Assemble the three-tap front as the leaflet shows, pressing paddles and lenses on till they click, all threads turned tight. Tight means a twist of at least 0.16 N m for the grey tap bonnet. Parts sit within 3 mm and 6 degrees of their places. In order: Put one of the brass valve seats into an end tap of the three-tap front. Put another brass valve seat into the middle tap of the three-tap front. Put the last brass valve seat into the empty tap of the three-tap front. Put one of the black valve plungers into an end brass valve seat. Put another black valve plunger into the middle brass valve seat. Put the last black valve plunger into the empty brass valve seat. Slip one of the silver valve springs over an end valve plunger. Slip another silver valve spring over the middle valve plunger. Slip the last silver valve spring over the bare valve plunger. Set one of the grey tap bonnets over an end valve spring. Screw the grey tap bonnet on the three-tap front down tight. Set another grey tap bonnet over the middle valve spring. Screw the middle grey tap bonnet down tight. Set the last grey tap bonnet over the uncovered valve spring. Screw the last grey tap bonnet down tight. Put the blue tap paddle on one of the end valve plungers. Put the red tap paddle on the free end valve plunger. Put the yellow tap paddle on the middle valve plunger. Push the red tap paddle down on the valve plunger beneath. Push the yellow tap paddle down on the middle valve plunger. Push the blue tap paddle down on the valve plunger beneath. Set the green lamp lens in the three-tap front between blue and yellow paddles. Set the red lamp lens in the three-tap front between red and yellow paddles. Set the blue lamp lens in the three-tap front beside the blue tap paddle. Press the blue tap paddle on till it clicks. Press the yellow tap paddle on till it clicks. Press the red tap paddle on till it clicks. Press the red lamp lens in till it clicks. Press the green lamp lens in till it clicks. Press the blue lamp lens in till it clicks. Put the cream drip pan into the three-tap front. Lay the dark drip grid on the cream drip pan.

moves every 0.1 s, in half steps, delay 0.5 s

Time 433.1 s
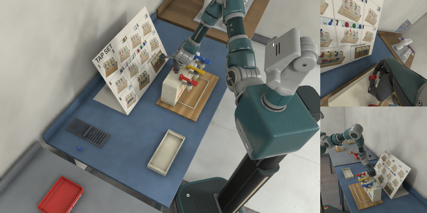C553 R537766510499600499496501600005t517532606i519559608m506545565r490542557l478541552e577646497

Rt500495500i500506499m500500502r500499501l500500501
Rt500497500i499505499m500499505r500498503l501498503
Rt500499500m500500506r500497504
R502500498m500500506r500499506l501498503
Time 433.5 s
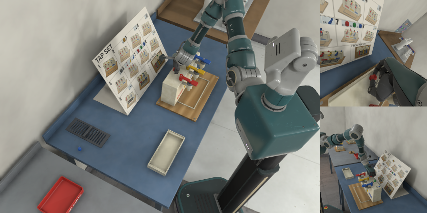C553 R537766510499600499496501600007t517531607i518561609m506545565r490542557l478541552e577646497

Rm500499504l500500502
Rm500499503r500501503l500500502
Rr500500502l500500502
Rr500500502
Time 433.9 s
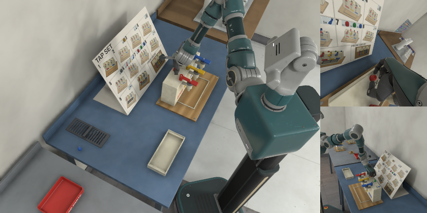C553 R537766511499600499496501600014t517526607i518566608m506544568r490541559l479539554e576646497

Rl500500501
R501496496t500499500i500501500l500501501
R499484496
R494470490500498500500
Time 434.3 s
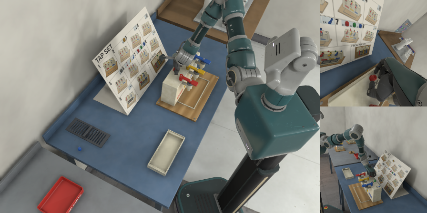C553 R537766511499600499496501600013t517527607i518567608m506543574r490540565l479538558e577646497

R475464474500492500500
R454466459500486500500e491490494
R435488442500478500500e478518507
R425512434500474500500e469550520
R422526429500472500500
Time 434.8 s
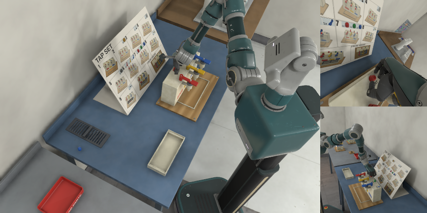C553 R537764510500600499496501600015t517526607i517568608m506543574r490540566l478539559e577645497

R422528429500470500500
R422526429500468502500
R424526427500466502500
R424526429500466502500
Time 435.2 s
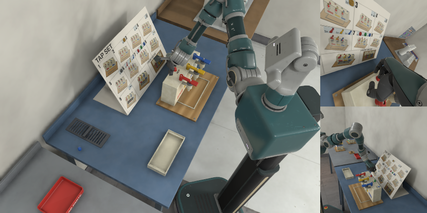C553 R524760499500600499481501598015t517526607i517568608m506543574r490540566l478539559e574647497

R424528429500466500500
R424528429500466500500
R422526427500464502500
R422526427500464502500
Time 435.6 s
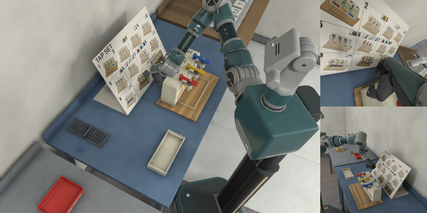C553 R507766484500600499459501591015t517526607i517568608m506543574r490540566l478539559e567666503

R424526429502464502500
R424528429502464502500
R424528429500464502500
R424526427500464502500
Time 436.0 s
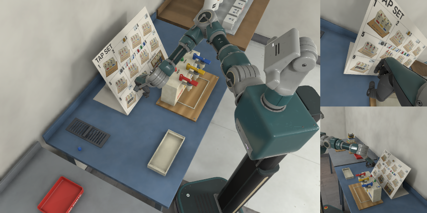C553 R490772470501600499437501578015t517526607i517568608m506543574r490540566l478539559e564694503

R424526429500464502500
R424526429500464502500
R424526429500464502500e451534446
R424526429500466502500e447526443
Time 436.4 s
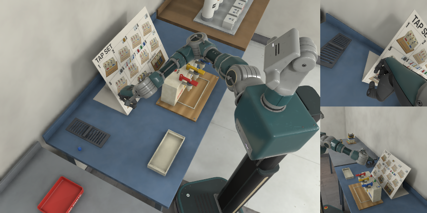C553 R473778455500600500419500559015t517526607i517568608m506543574r490540566l478539559e556716494

R423526431500466502500
R423526431500468502500
R425526432500470502500
R426526430500470502500
